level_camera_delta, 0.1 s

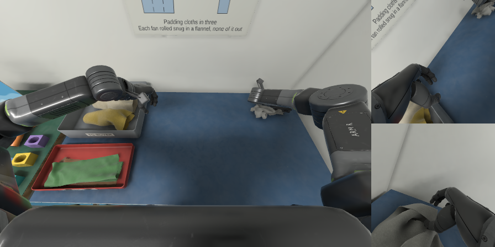R 534 556 465, 55 83 12, 83 -52 -19, 46, tips 15 16 125, 24 77 126, 7 77 126, -10 40 66, -22 39 59. L -152 426 359, 0 100 0, -43 0 -90, 31, tips 15 -24 124, 24 -70 125, 6 -70 125, -10 -40 66, -21 -39 59. Base. Head 0 55. Camera 1378, 0 84 54, 100 0 0

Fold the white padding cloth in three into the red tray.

R501500500500499502499t500500500i500500500m500500500r500500500l501500500 L500500500500500500501t500501500i500500500m500499500r500500499l500500500 E500499
